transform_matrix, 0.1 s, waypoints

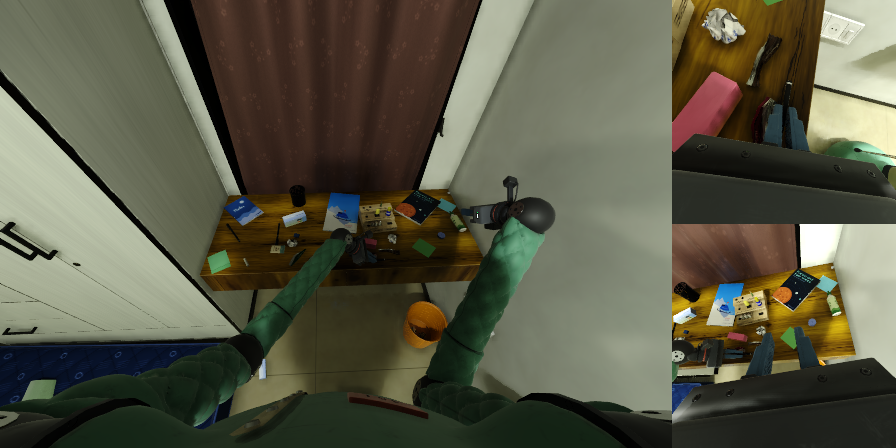R 666 -437 358, 73 10 -68, 14 -99 0, 29. L 709 -169 16, 4 -67 -74, -100 -5 0, 7. Base. Camera 137 -3 912, 65 -1 -76, -1 -100 0
right matrix: 0.670 0.136 0.730 0.666 0.089 -0.991 0.104 -0.437 0.737 -0.005 -0.676 0.358; gripper: 0.029
left matrix: 0.040 -0.999 0.036 0.709 -0.736 -0.053 -0.674 -0.169 0.675 0.000 -0.738 0.016; gripper: 0.007
base: 0.000 0.000 0.000

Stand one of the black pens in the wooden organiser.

right matrix: 0.669 0.138 0.730 0.666 0.090 -0.990 0.104 -0.437 0.738 -0.004 -0.675 0.358; gripper: 0.030
left matrix: 0.041 -0.998 0.037 0.710 -0.740 -0.055 -0.670 -0.169 0.671 0.000 -0.741 0.067; gripper: 0.000
